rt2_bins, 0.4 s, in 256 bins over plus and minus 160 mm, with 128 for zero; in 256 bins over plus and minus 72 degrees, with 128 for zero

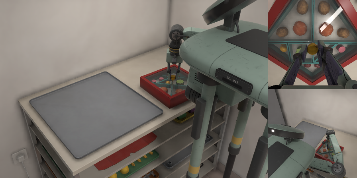R 542 -137 90, 0 0 -100, 72 69 0, 26. Base. Camera -383 793 868, 67 -49 -55, -59 -81 -1

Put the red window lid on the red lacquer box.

0 128 128 130 128 128 128 162 128 128 128
